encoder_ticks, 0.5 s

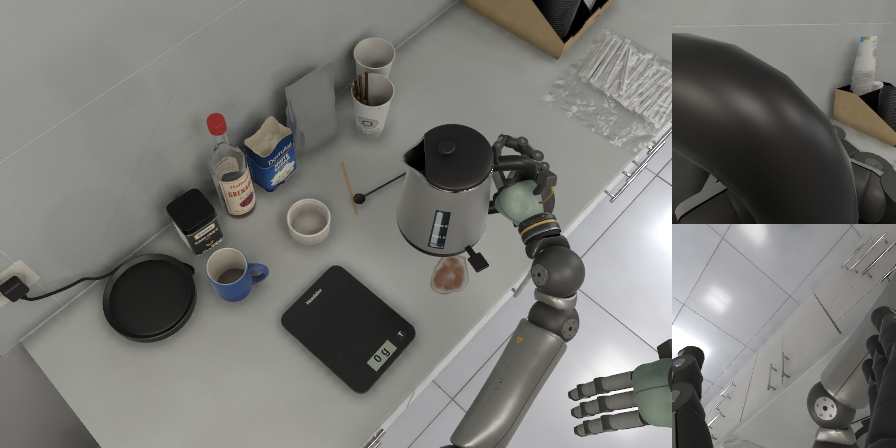R joints 156 6 -127 86 -74 67 68, 483 -56 329, 0 0 -100, 0 100 0, 126, tips 0 -75 145, 23 74 147, 0 74 147, -23 74 147. L joints 72 -8 -48 46 43 -40 101, 916 69 319, 96 27 7, 27 -95 -12, 0, tips 0 14 139, 23 37 46, 0 6 145, -23 40 38. Torso joints 620. Camera 322 335 1160, 47 1 -89, 1 -100 0
3827,2112,602,3029,1212,2809,2816,126,0,-75,145,23,74,147,0,74,147,-23,74,147,2870,1961,1502,2569,2539,1596,3200,0,0,14,139,23,37,46,0,6,145,-23,40,38,620

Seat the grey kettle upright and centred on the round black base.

3827,2116,607,3037,1216,2804,2824,126,0,-75,145,23,74,147,0,74,147,-23,74,147,2874,1966,1501,2581,2531,1571,3172,0,0,-5,132,23,-9,20,0,-2,22,-23,-11,18,623
